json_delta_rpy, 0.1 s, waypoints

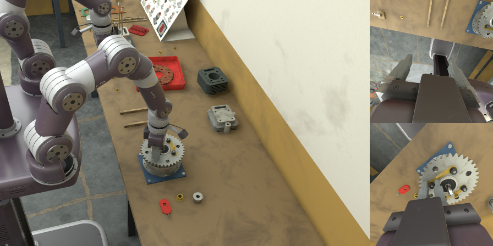R 399 -83 110, 0 0 -100, 45 89 0, 18. L 285 221 311, 1 1 -100, -1 -100 -1, 94. Base. Camera 88 -1007 1199, 29 66 -69, 94 -32 9

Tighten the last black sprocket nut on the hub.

{"right": {"position": {"x": 0.2, "y": 0.0, "z": 0.0}, "rotation": {"roll": 0.0, "pitch": 0.0, "yaw": -0.1}, "grip": 0.03}, "left": {"position": {"x": 0.1, "y": 0.2, "z": -0.1}, "rotation": {"roll": -0.4, "pitch": 0.4, "yaw": 0.4}}, "base": {"forward": 0.0, "left": 0.2, "turn_left": 0.0}}
